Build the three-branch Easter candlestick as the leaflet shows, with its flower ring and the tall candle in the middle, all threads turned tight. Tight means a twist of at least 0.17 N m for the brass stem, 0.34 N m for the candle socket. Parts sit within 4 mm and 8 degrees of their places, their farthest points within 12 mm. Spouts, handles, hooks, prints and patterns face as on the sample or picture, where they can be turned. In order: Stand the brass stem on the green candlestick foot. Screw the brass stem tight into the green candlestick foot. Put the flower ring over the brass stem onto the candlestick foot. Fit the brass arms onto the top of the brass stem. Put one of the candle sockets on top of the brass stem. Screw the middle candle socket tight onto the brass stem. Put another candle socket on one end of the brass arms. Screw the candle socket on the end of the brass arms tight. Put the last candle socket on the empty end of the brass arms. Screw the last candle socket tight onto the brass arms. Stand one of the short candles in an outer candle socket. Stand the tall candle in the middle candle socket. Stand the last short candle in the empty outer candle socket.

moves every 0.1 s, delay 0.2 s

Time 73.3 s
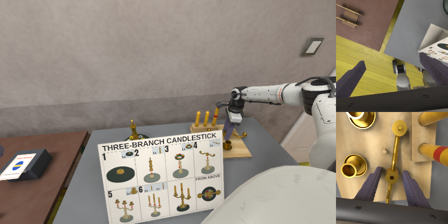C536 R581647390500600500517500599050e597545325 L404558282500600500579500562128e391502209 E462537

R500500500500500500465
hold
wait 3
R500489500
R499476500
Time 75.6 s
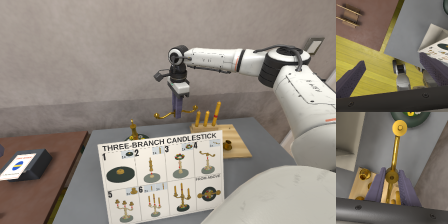C536 R502602379500600500464501593029e565531338 L404558282500600500579500562128e391502209 E462537

R438488492500488501500e445495501
R439490492501488501500e444497497
R443494492501489501500e445500493
R449498493501491501500
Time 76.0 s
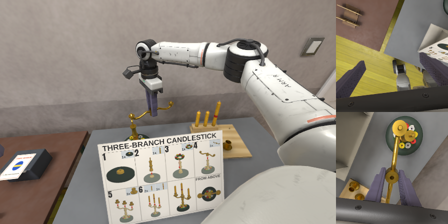C536 R475597376500600499447501585029e540529338 L404558282500600500579500562128e391502209 E462537

R463505495501494500500
R479509498501496500500
R492506500
hold
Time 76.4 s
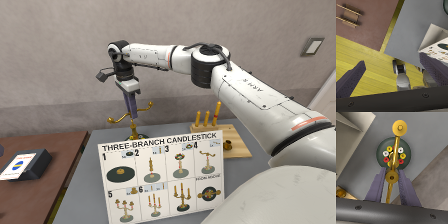C536 R458599373501600500438501578029e522531334 L404558282500600500579500562128e391502209 E462537

hold
hold
hold
hold
hold
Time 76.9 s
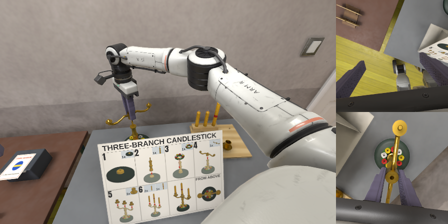C536 R458600373500600500438500578029e522531334 L404558282500600500579500562128e391502209 E462537

R501497500
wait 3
R500498500
R500500500
R500502499
R500502499
R500502500
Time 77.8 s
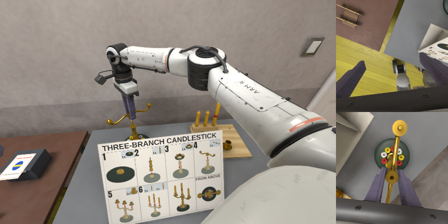C536 R458601374500600500438500578029e522532334 L404558282500600500579500562128e391502209 E462537

R500503500
R500504499
R500504499
R500506499
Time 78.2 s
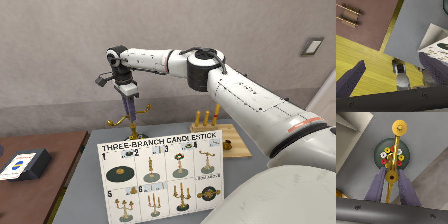C536 R458602374500600500438500578029e522533335 L404558282500600500579500562128e391502209 E462537

R500508499
R500510499
R501511500
R500499501500500500500
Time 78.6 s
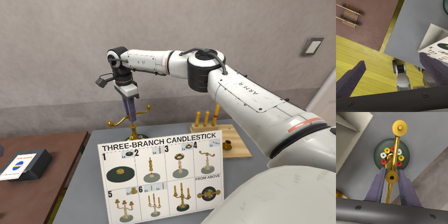C536 R458603374500600501438499578029e522533335 L404558282500600500579500562128e391502210 E462537

hold
hold
hold
hold
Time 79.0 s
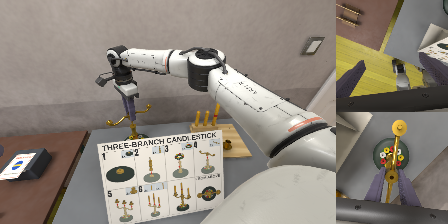C536 R458602374500600501438499578029e522532335 L404558282500600500579500562128e391502209 E462537

hold
R500498500
R500497500
R500495500
R500496501
R499497501
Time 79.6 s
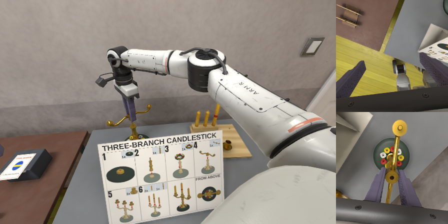C536 R458602374500600501438499578029e522532334 L404558282500600500579500562128e391502209 E462537

R498498499
R498498498
R499498497
R501498497
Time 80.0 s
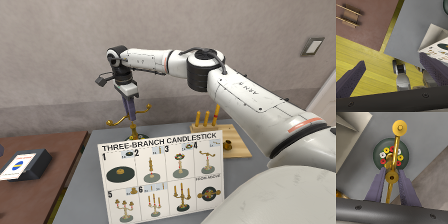C536 R457602374500600501438499579029e522532334 L404558282500600500579500562128e391502209 E462537

R502498499
R503498501
R502498501
R501498502
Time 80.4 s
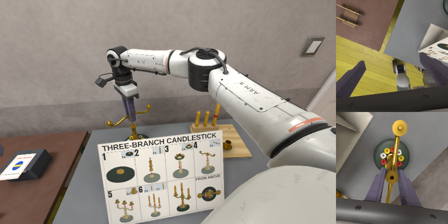C536 R458602374500600501438499578029e523532335 L404558282500600500579500562128e391502209 E462537

R499498502
R498499500
R499501499
R500503498
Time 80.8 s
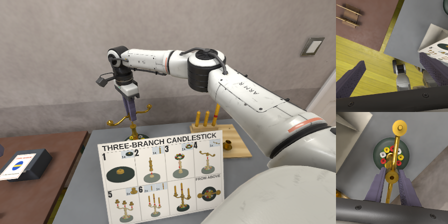C536 R458602374500600501438499579029e522533334 L404558282500600500579500562128e391502209 E462537

R500505498
R500507499
R501508499
R501509500
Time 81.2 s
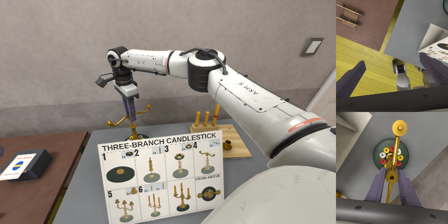C536 R457602374499600501438499579029e522533335 L404558282500600500579500562128e391502209 E462537

hold
R500510500
R500499501500500500500
hold
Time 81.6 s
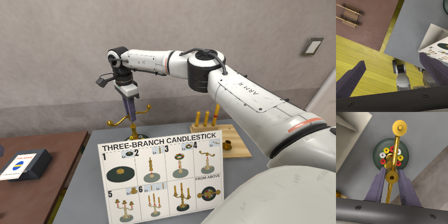C536 R457602375499600501438499579029e522533335 L404558282500600500579500562128e391502210 E462537

hold
hold
R500499500
hold
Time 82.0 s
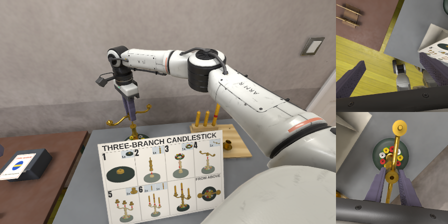C536 R457602374499600501438499579029e522533335 L404558282500600500579500562128e391502209 E462537

R500498500
R500495500
R500493500
R500491499
R499494499
R498497499
